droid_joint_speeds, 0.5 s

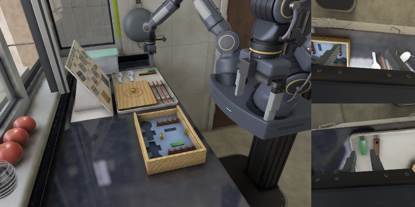R joints 39 31 -8 85 -13 50 -39, 382 -556 68, 0 0 -100, 0 100 0, 32. L joints -17 -10 -25 109 -25 79 -3, 311 346 276, 0 0 -100, 0 100 0, 110. Torso joints 524. Base. Camera 639 733 557, -18 -84 -52, -97 23 -4

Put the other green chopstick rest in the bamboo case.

[0.01, 0.05, 0.00, 0.00, 0.00, -0.06, 0.00, 0.71, 0.00, 0.00, 0.00, 0.00, 0.00, 0.00, 0.00, 0.00, 0.000, 0.000, 0.000, 0.000]
